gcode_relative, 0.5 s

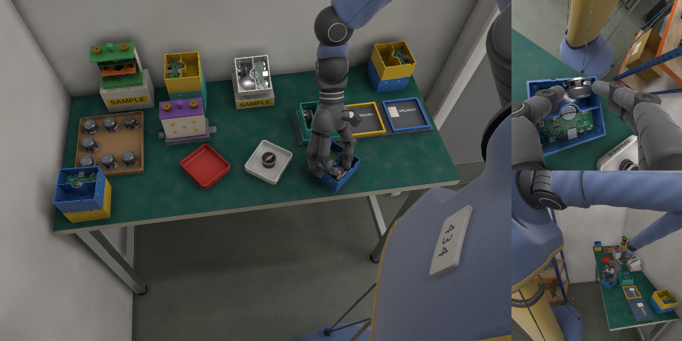R 260 -463 72, -21 56 -80, 61 71 34, 53, tips 0 -61 177, 15 2 172, -15 27 178. Base. Camera 286 126 980, 15 -50 -85, -96 -27 -1

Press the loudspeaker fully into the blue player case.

G91 G1 X-8.8 Y-8.6 Z31.1 A-3.0 B-16.6 C24.3 S53.8
